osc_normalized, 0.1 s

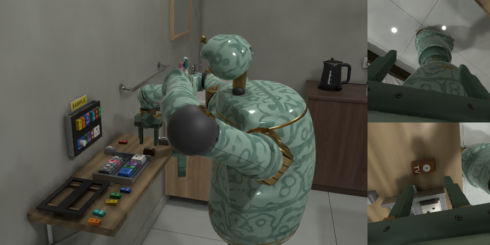R 325 -471 920, 0 2 -100, -91 40 0, 55. L 278 122 1112, 0 0 -100, 0 -100 0, 110. Base. Camera 409 1042 1567, -14 -93 -35, -99 15 2

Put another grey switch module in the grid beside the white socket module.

[-0.097, -0.154, -0.001, 0.000, 0.000, 0.000, -0.05, 0.000, 0.000, 0.000, 0.000, 0.000, 0.000, -1.00, 0.000, 0.000, 0.000]
